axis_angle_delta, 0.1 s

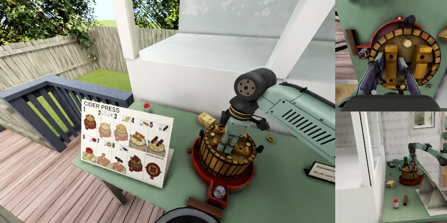R 574 -65 961, 0 0 -100, 100 1 0, 35. Base. Head 22 40. Camera 235 32 1350, 71 29 -64, 38 -93 0

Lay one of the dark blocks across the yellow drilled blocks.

position: 0.0 0.0 0.3
base: 0.0 0.0 0.0
head: -0.1 0.0
